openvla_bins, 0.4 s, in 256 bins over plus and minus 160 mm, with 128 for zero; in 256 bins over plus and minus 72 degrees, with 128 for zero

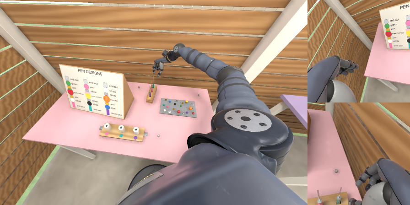R 20 -213 753, -25 76 60, -68 -58 46, 15, tips 15 26 124, 15 67 126, 6 44 74, -10 40 66, -21 39 59. L -514 72 177, 0 62 79, 56 65 -51, 96, tips 15 12 123, 21 -106 124, 4 -106 125, -13 -107 122, -28 -104 102. Base. Head -34 52. Camera 626, 0 -62 -79

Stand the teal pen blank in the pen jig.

117 160 154 128 128 128 39 128 128 128 128 128 128 128 128 128 128 128 128 128 128 128 128 128 128 128 128 128 255 128 128 128 128 128 128 128 128 128 128 128 128 128 128 128 128 128 128 128 128
